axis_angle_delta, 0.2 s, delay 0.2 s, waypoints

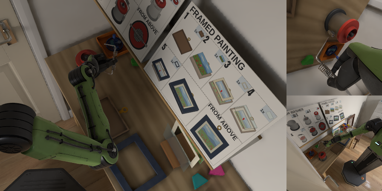R 490 -418 186, 48 -85 -24, 61 52 -60, 5, tips 16 31 124, 16 59 125, 7 45 63, -10 43 55. Base. Camera -236 -430 1257, 46 -9 -88, -7 -100 6

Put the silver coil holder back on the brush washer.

position: 0.8 2.0 1.8; rotation: -0.70 0.21 0.68 18.2; gripper: 0.0; thumb: 0.1 1.2 -0.3; index: 0.2 -1.1 -0.4; middle: 0.0 0.0 0.0; ring: 0.0 -0.1 0.0
base: 0.0 0.0 0.0
